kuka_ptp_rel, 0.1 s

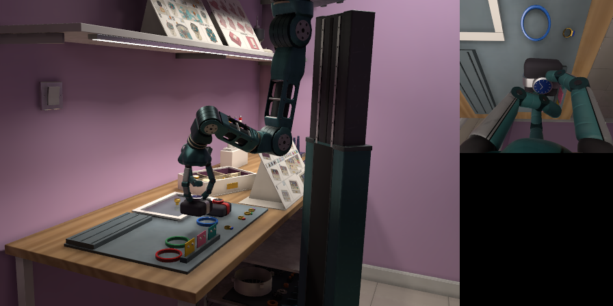R joints -15 2 112 -42 -108 -106, 390 10 130, 1 0 -100, -25 97 0, 40, tips 0 30 107, 24 14 154, -24 14 154. Torso joints 771. Base. Camera 783 1263 489, -37 -91 -17, -93 37 2

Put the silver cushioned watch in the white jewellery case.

PTP_REL {A1 3.57, A2 -1.55, A3 3.21, A4 0.43, A5 0.63, A6 -3.13}
GRIP(25.2)
